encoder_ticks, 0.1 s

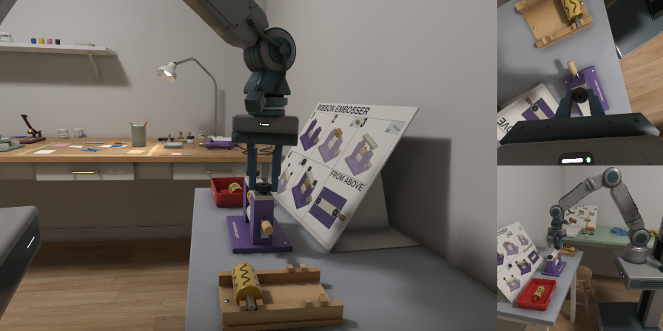R joints 7 28 9 100 -5 53 -56, 568 -2 124, -1 0 -100, -86 50 1, 29. Torso joints 442. Camera 339 -537 274, 34 92 -20, 94 -35 3
2130,2365,2152,3186,1987,2652,1416,29,442

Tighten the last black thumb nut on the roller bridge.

2071,2364,2076,3183,2028,2650,1713,14,442
